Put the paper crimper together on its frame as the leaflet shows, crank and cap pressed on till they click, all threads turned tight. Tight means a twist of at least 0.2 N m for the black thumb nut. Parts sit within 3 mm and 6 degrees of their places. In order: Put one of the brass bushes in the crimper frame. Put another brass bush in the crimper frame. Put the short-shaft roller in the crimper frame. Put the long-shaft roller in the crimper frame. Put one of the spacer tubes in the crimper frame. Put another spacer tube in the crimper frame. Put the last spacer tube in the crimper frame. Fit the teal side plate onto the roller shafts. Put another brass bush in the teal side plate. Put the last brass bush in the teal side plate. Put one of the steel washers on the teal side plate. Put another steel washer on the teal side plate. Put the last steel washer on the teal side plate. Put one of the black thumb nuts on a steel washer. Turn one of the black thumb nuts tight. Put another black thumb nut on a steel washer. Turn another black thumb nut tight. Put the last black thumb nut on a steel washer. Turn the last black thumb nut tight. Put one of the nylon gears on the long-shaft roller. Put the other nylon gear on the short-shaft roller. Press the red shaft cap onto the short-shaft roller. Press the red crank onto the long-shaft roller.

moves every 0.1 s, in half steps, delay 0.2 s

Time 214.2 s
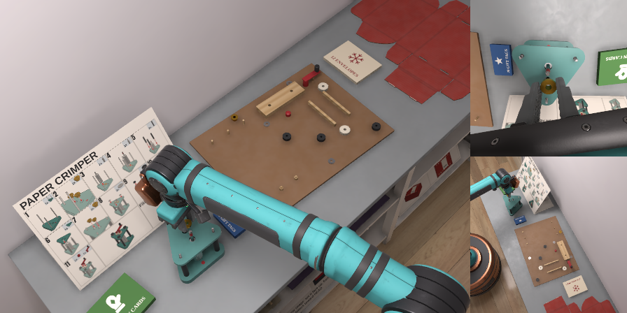C555 R456804411500600500445500416022

R502498499
hold
hold
R504498499
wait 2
R503500498500500500507
R504504499
R506508498
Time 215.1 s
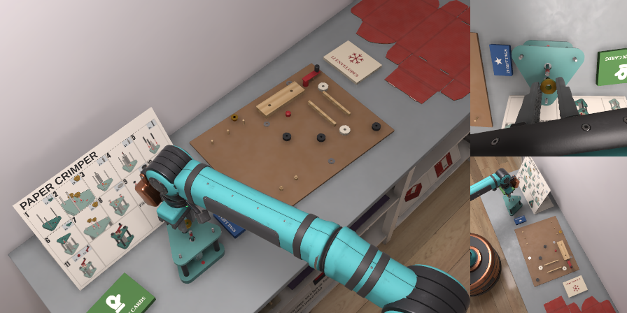C555 R456804411500600500445500416022

R506510498
R508512497
R506512498
R504512499
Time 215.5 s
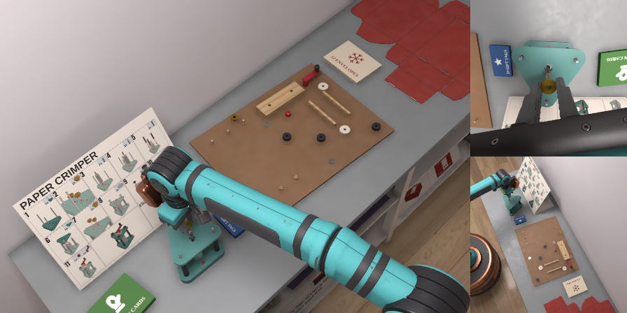C555 R456805411500600499445500416022

R502512499
R502514499
R502514499
R503514498
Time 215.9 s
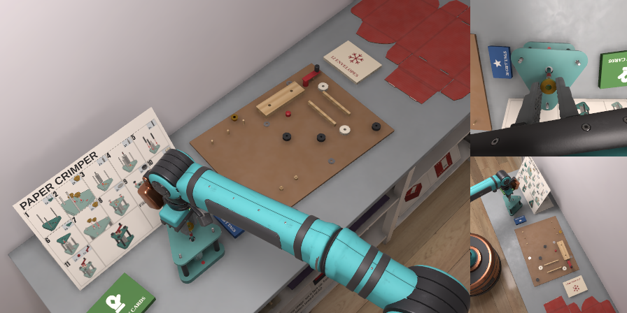C555 R456808411500600499445500416022

R503512498
R503512498
R502512499
R502514499
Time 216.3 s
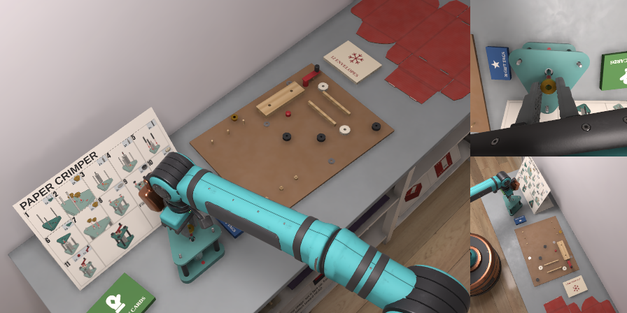C555 R457811411500600499445500416022

R502514499
R503514498
R503512498
R503512498
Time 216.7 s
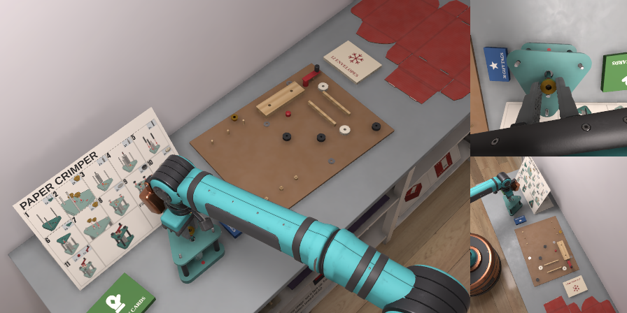C555 R456813411500600499445500416022

R502512499
R502512499
R502512499
R502512499
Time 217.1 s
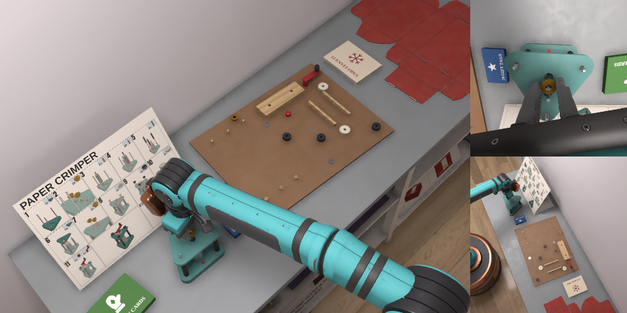C555 R456816411500600499445500416022

R503514498
R504514499
R504514499
R502512499
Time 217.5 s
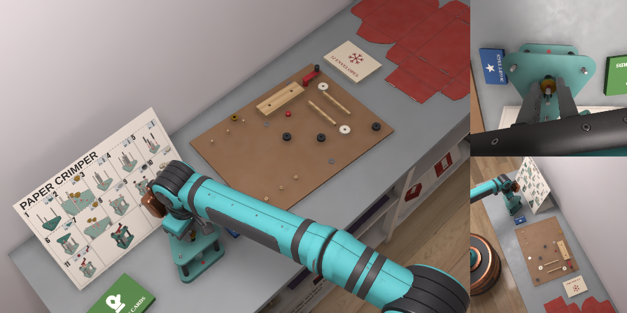C555 R456818411500600499445500416022

R502512499
R502512499
R502512499
R503512498
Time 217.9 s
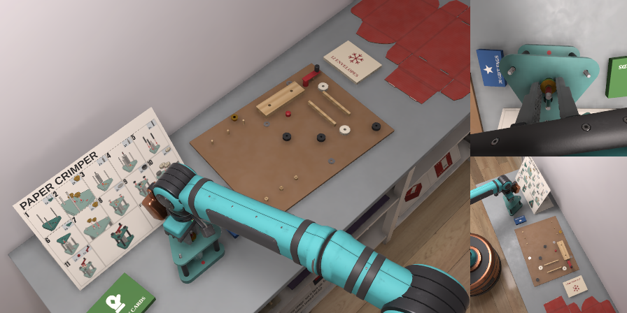C555 R456821411500600499445500416022

hold
hold
hold
R502500499500500500510
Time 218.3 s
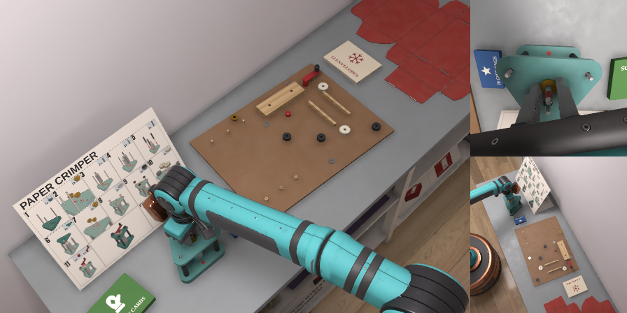C555 R456822411500600500445500416022

R502500499500500500507
hold
hold
hold
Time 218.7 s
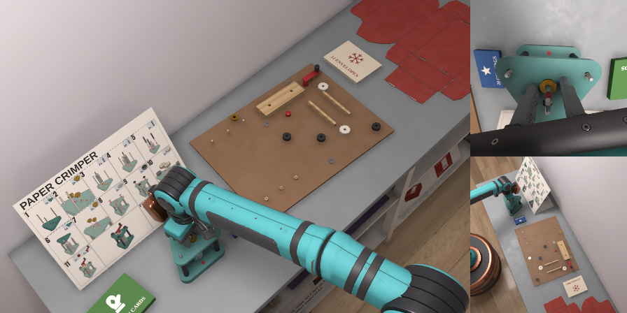C555 R456822411500600500445500416029

hold
R503478498
R504452499
R504414499
R505384504500498500508
R511364517500492500500
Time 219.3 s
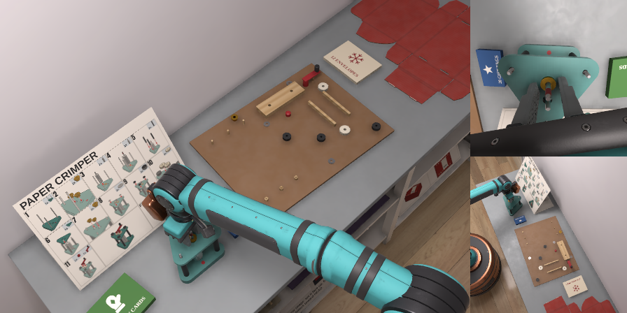C555 R457817411500600500445500416029

R524362537500484500500
R544404574500478500500
R563460604500472500500
R574516628500466500500
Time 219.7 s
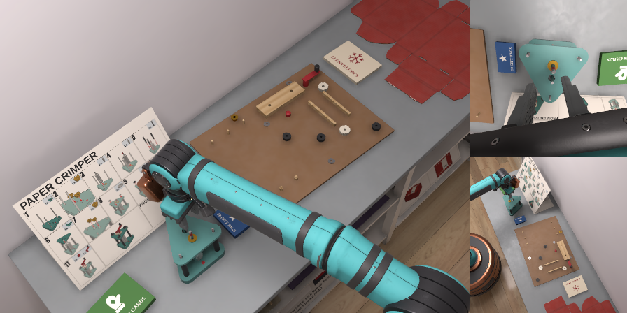C555 R459797416500600500451500413037

R576548636500462500500
R573562641502460499500
R566566646502458499500
R554568653502456499500
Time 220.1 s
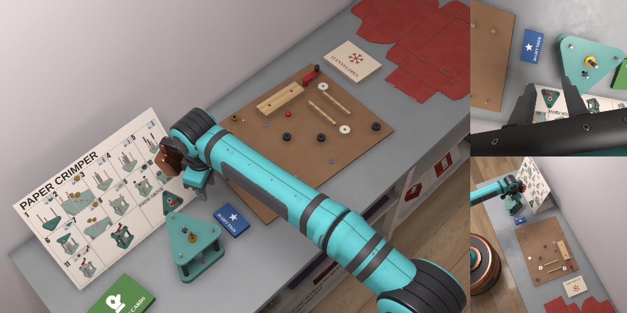C555 R470801436499600499469499405037

R546564655502454499500
R536562658502454500500
R528560662502454500500
R520556663502454500500
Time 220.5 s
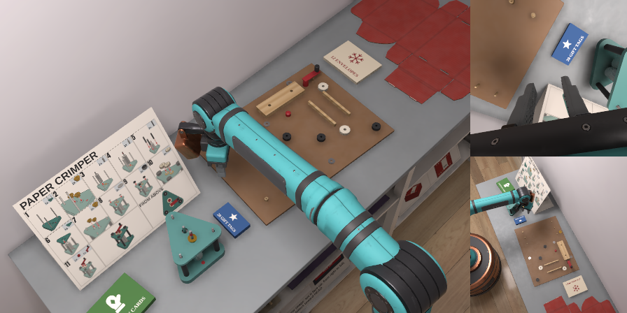C555 R478813464500600499496499400037

R514556666502456500500
R507554665502458500500
R505552666502460500500
R502552665502462498500
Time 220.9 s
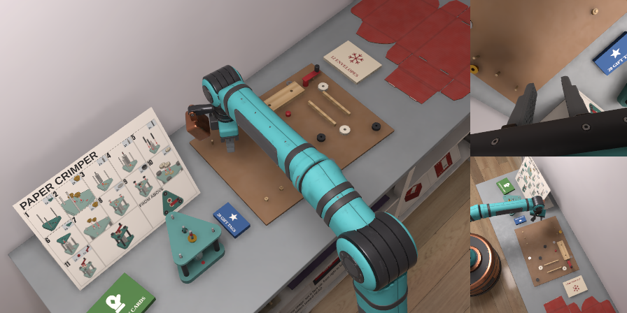C555 R480822490500600499520500402037

R501552663502464499500
R500554652501470498500
R501558633500476500500
R502560600502484501500
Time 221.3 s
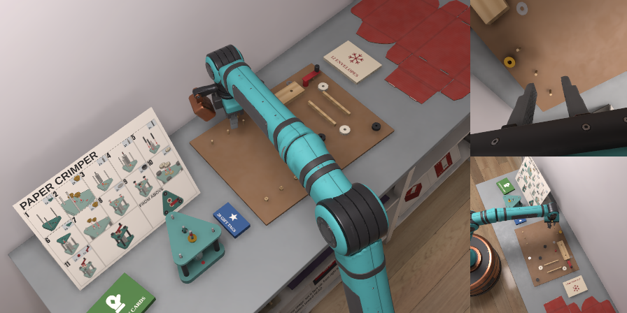C555 R480829513500600500537500407037

R501556564502490501500
R501538531
R503520512
hold
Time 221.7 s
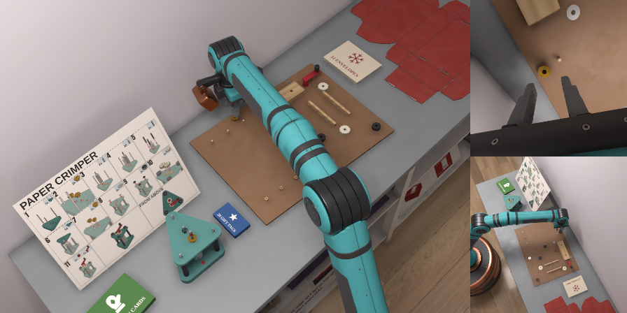C555 R480838526500600499543500410037

R502500501
hold
hold
hold
R501512498
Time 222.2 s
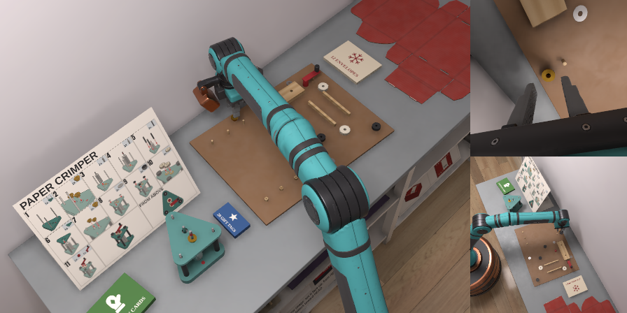C555 R480840527500600500544500410037

R499526497
R499540497
R499542497
R501536498
R501528498
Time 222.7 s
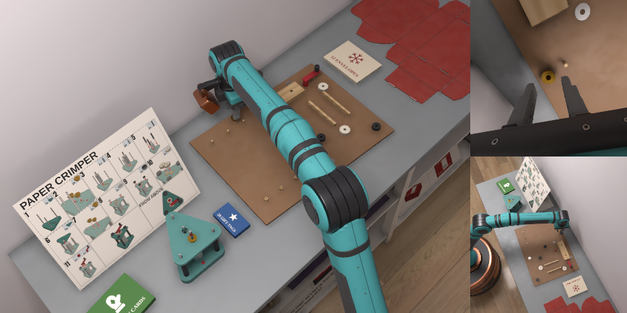C555 R480844527500600500544500410037

R503516499
hold
hold
hold
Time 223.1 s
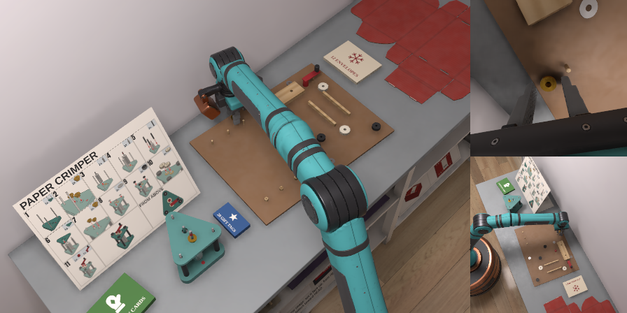C555 R480849527500600500544500410037

R501498498500500500481
hold
hold
hold
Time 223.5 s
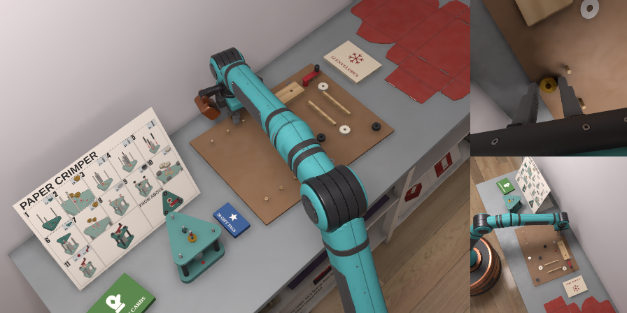C555 R480849527500600500544500410021

R501496498
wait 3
R501476498500500500496
R502452496500500500509
R501416494
R501390485
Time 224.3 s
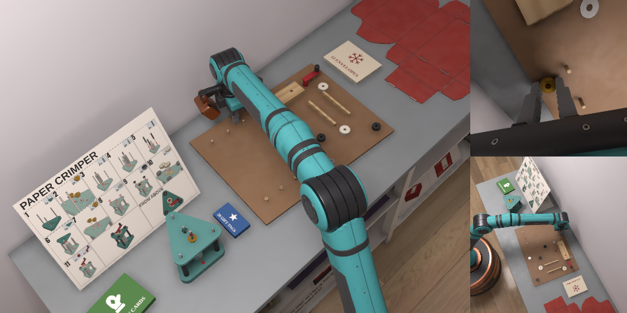C555 R480848527500600500544500410021

R501370465500506500500
R500362440500514500500
R498372406500522500500
R498392378500528500500
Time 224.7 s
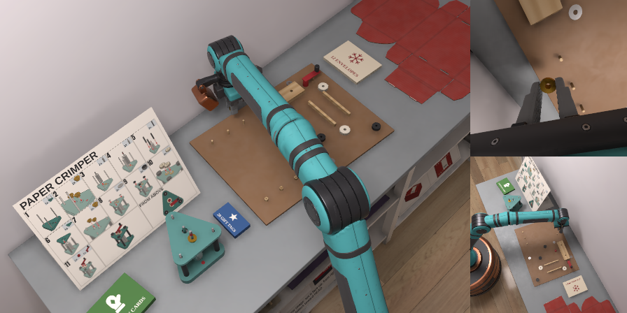C555 R480828523500600500541500409021

R495422355500532500500
R496446343500534500500
R493468336499536502500
R491480332499538502500
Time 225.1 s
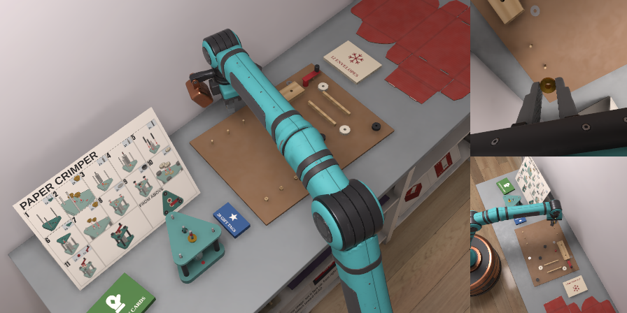C555 R479814502500600500526500403021

R483486331500540502500
R474488332498542500500
R465488334498542500500
R455488338498542500500
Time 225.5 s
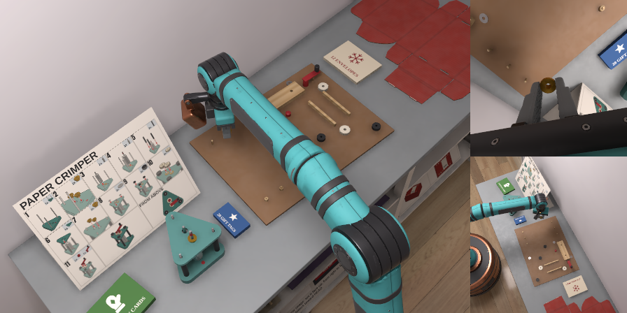C555 R477812479500600501507501400021

R447488339500542500500
R440488342500540502500
R433488346498536502500
R428488351498534502500
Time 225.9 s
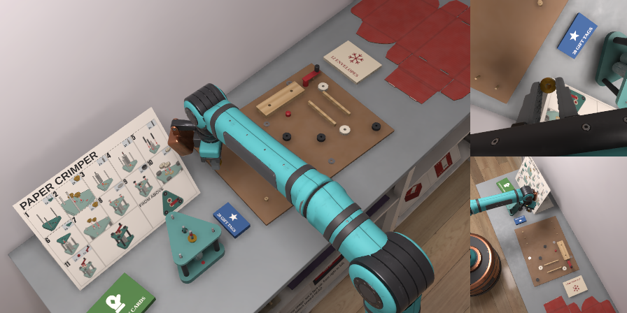C555 R468810450501600501481501402021

R427488362498528500500
R430488375498524501500
R440488398498518501500
R451490422498512501500
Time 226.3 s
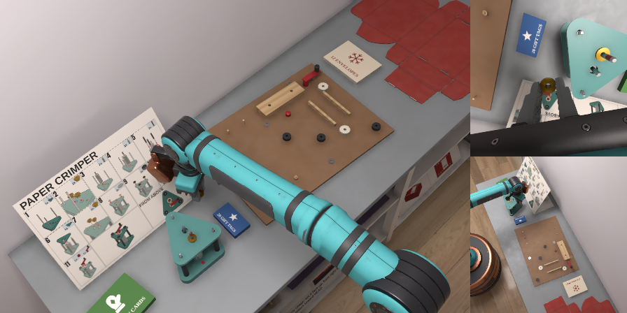C555 R458809430500600501466501406021

R470494452
hold
hold
hold
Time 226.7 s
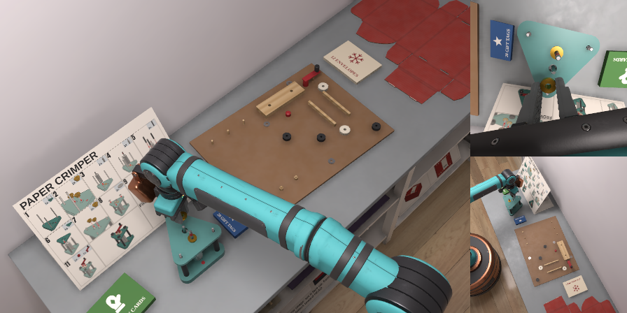C555 R450808418501600500460500408021

hold
R501498497501502502507
R503504497
R503508497
R505510496500500500500
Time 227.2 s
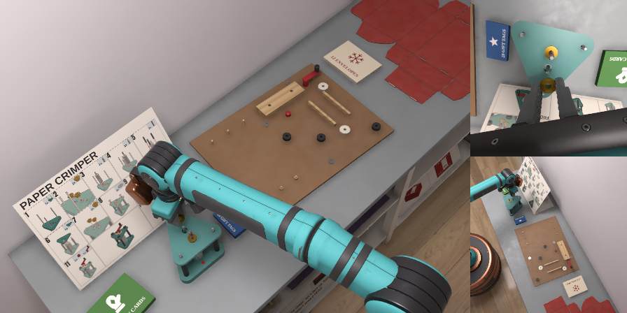C555 R450808417500600500459500409021

R505512496
R505512496
R504512498
R502512499
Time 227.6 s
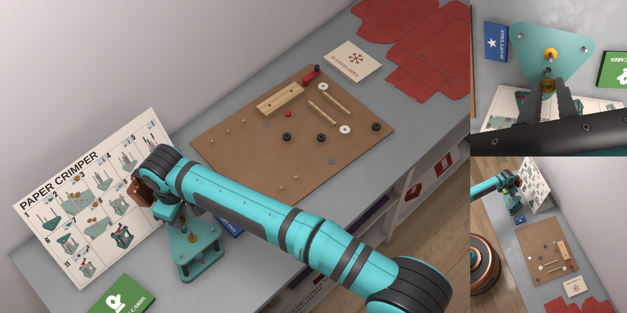C555 R450811417500600500459500409021

R502512499
R502514499
R504514498
R504514498
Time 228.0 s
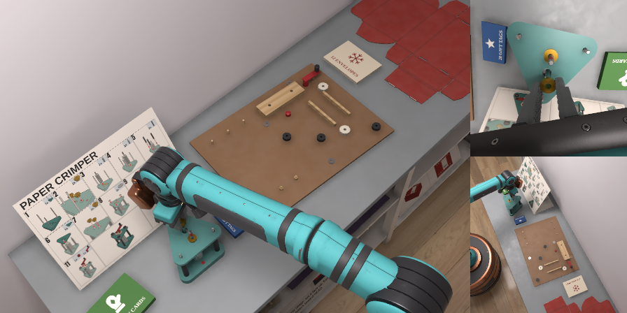C555 R450813417500600500459500409021

R502512499
R502512499
R502512499
R504512498
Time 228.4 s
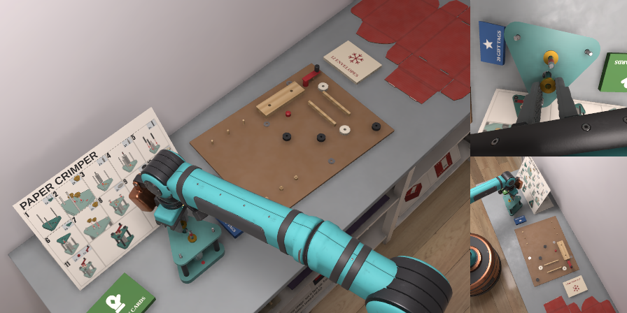C555 R450816417500600500459500409021

R504512498
R504512500
R504514500
R503514501
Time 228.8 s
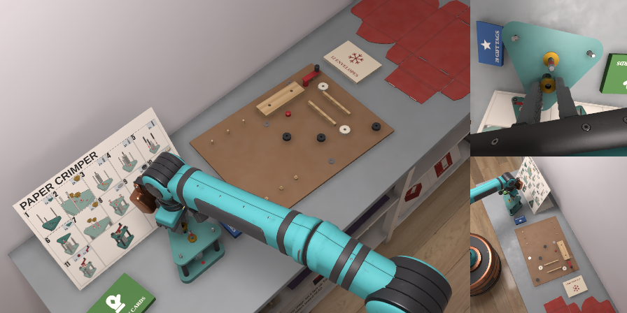C555 R451818417500600500459500409021

R502514499
R502512499
R502512499
R502512499
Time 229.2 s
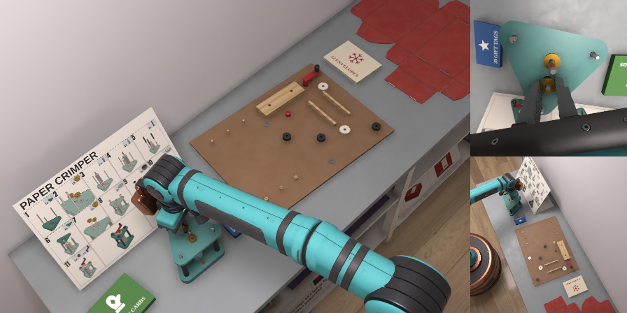C555 R451821417500600500459500409021

R502510499
hold
hold
R504498498500500500510
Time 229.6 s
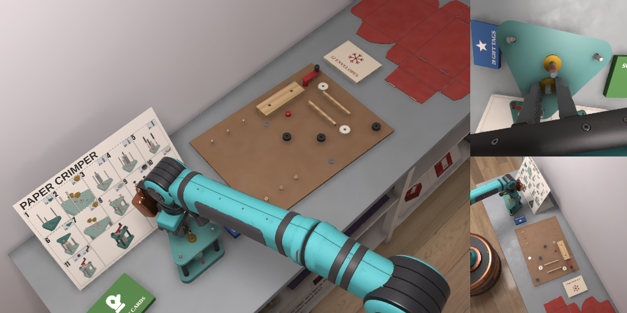C555 R451822417500600500459500409021

R504498498500500500508
hold
hold
hold
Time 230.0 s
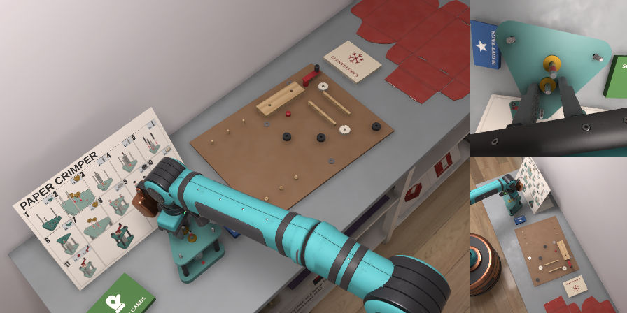C555 R451822417500600500459500409029

hold
R502478499
R503452501
R511418504
R526398515500500500503
R560406537
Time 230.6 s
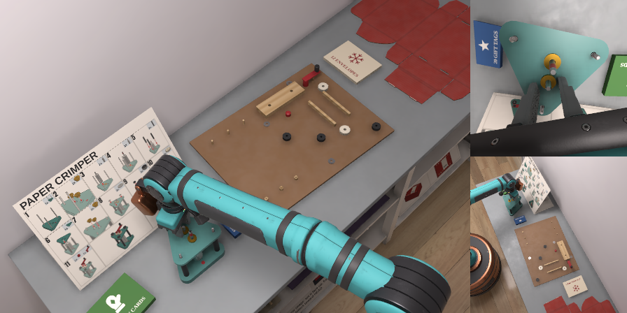C555 R451817417500600500459500409029

R596432562
R624474581
R634508589
R637536590
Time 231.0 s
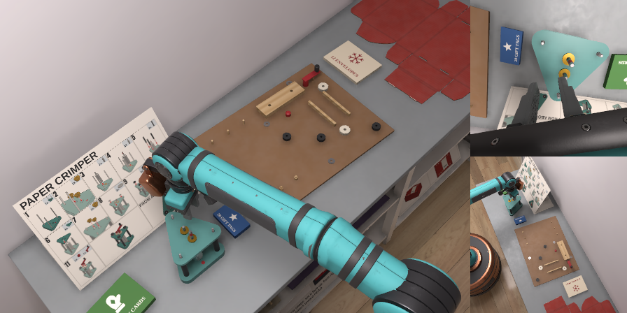C555 R463805425500600500459500409032

R637550590
R637556590
R637560590
R637562590
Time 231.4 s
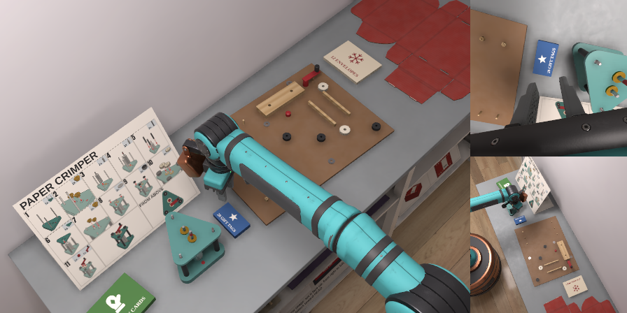C555 R486813441500600499459499409032

R637560590
R636562588
R636562588502500499500
R636562588
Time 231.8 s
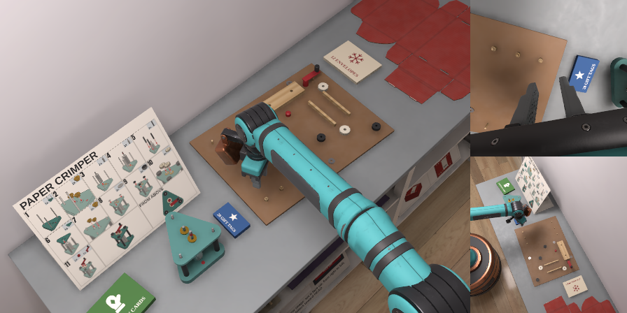C555 R505821454499600499459499409032

R637562590
R637562590
R634560589
R627558583
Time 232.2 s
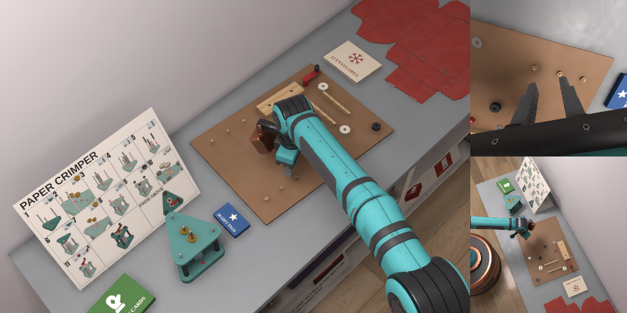C555 R526831468499600499459499409032

R616552577
R596544562
R574534548
R546520530
